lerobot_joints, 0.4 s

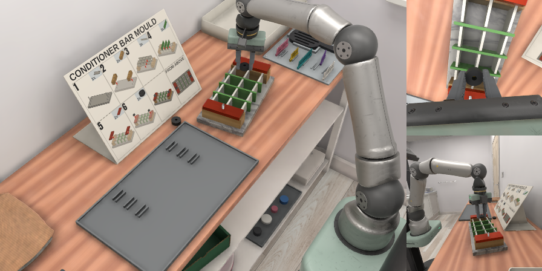R joints 34 31 22 75 -11 77 -130, 582 -197 136, 0 0 -100, 89 47 0, 29. Torso joints 366. Camera -25 836 1062, 41 -55 -72, -80 -60 0
{"j1.pos": 34.1, "j2.pos": 30.7, "j3.pos": 22.2, "j4.pos": 74.7, "j5.pos": -11.3, "j6.pos": 77.0, "j7.pos": -129.9, "grip.pos": 26, "t1.pos": 366.3}

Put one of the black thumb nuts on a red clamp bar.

{"j1.pos": 38.0, "j2.pos": 41.3, "j3.pos": 23.0, "j4.pos": 58.5, "j5.pos": -15.2, "j6.pos": 82.9, "j7.pos": -149.9, "grip.pos": 0, "t1.pos": 366.3}
